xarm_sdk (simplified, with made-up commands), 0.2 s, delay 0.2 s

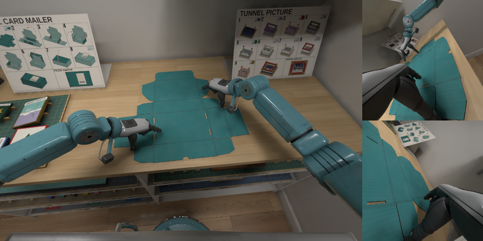R 643 -141 26, 28 4 -96, 71 66 24, 71, tips 15 -12 123, 16 105 124, 6 44 74. L 434 129 19, 8 -12 -99, -58 80 -14, 73, tips 15 13 123, 16 -105 124, 6 -44 74. Base. Head 0 54. Camera 147 0 535, 58 0 -81, 0 -100 0
right.set_servo_cartesian([642.8, -140.6, 25.7, 166.1, 9.2, 130.6])
right.set_gripper_position(631)
right.move_thumb(14.7, -11.6, 123.2)
right.move_index(15.8, 105.5, 123.8)
right.move_middle(5.9, 43.9, 74.2)
left.set_servo_cartesian([433.8, 128.8, 19.2, -171.8, 0.0, -143.9])
left.set_gripper_position(644)
left.move_thumb(15.3, 13.0, 122.6)
left.move_index(15.7, -105.5, 123.8)
left.move_middle(6.0, -44.0, 74.3)
base.move(0.0, 0.0, 0.0)
head.move(0.0, 54.4)

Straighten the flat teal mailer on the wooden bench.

right.set_servo_cartesian([606.4, -157.4, 24.9, 165.8, 8.9, 123.9])
right.set_gripper_position(639)
right.move_thumb(17.7, -13.5, 123.2)
right.move_index(15.9, 105.6, 124.2)
right.move_middle(6.0, 44.1, 74.2)
left.set_servo_cartesian([428.6, 135.0, 19.8, -171.9, 0.2, -150.3])
left.set_gripper_position(626)
left.move_thumb(15.3, 11.0, 123.6)
left.move_index(15.9, -105.6, 124.2)
left.move_middle(6.1, -43.9, 74.2)
